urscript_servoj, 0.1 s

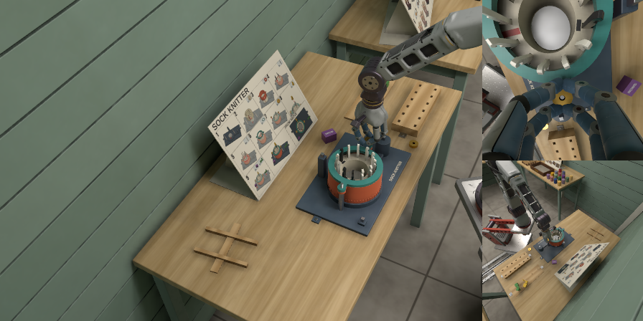R joints 33 11 123 0 45 15, 664 -228 135, 0 0 -100, 68 -74 0, 0, tips 20 -4 146, 18 6 146, -18 4 145, -18 -6 145. Torso joints 312. Camera 1028 940 1335, 2 -69 -72, -99 8 -10
servoj([0.5707, 0.1994, 2.1466, -0.0068, 0.7940, 0.2601])
rq_move(255)
set_thumb([0.020, -0.004, 0.146])
set_index([0.018, 0.006, 0.146])
set_middle([-0.018, 0.004, 0.145])
set_ring([-0.018, -0.006, 0.145])
set_torso([0.312])

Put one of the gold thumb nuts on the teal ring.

servoj([0.5705, 0.1998, 2.1461, -0.0068, 0.7968, 0.7849])
set_thumb([0.019, 0.004, 0.142])
set_index([0.018, -0.008, 0.139])
set_middle([-0.018, -0.008, 0.139])
set_ring([-0.018, 0.004, 0.140])
